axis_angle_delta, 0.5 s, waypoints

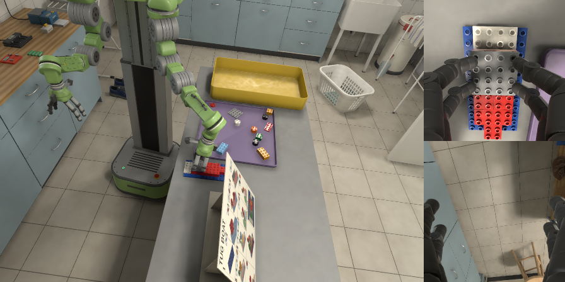R 427 -167 107, 0 0 -100, 0 100 0, 126, tips 18 -74 147, 18 74 147, -18 74 147, -18 -74 147. L 489 498 52, 4 -18 -98, -99 -15 -1, 41, tips 18 29 147, 18 -28 146, -18 -32 147, -18 32 147. Base. Camera 1300 673 1044, -69 -11 -71, -24 97 8

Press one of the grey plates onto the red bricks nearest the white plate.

right position: -0.1 -0.1 0.0; rotation: -0.45 0.89 0.05 0.1
left position: -0.1 -0.1 -2.1; rotation: -0.92 -0.37 0.13 0.1; gripper: 4.1; thumb: 0.0 0.0 -0.1; index: 0.0 0.0 0.0; middle: 0.0 2.8 -0.9; ring: 0.0 -2.7 -0.8
base: 0.0 0.0 0.0
